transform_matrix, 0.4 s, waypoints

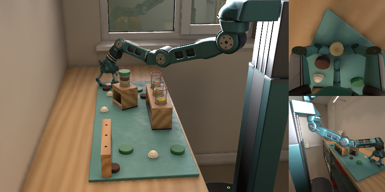R 594 -373 9, 0 0 -100, -100 -3 0, 36, tips 0 -29 136, 23 13 136, -20 11 135. Base. Camera 599 1333 703, -10 -91 -40, -99 11 0
matrix: 0.033 -0.999 0.002 0.594 -0.999 -0.033 0.002 -0.373 -0.002 -0.002 -1.000 0.009; gripper: 0.036; thumb: 0.000 -0.029 0.136; index: 0.023 0.013 0.136; middle: -0.020 0.011 0.135
base: 0.000 0.000 0.000

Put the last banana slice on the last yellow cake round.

matrix: 0.042 -0.999 0.004 0.594 -0.999 -0.042 0.001 -0.374 0.000 -0.004 -1.000 0.032; thumb: 0.000 -0.027 0.136; index: 0.022 0.013 0.136; middle: -0.022 0.013 0.135
base: 0.000 0.000 -0.001
